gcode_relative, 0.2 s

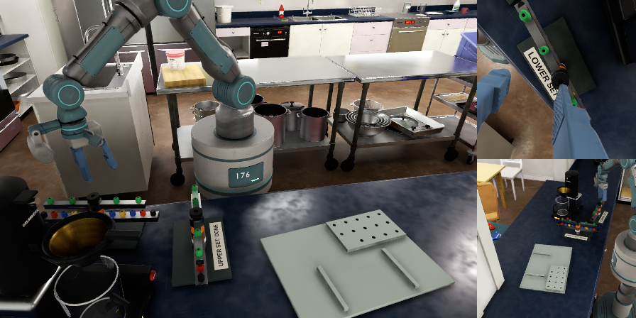R 265 -524 215, 0 0 -100, 42 -91 0, 61. Base. Camera 1120 -377 720, -81 29 -52, 34 94 -1

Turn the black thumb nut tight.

G91 G1 X-7.6 Y16.5 Z19.4 A-0.1 B0.0 C0.0 S88.8
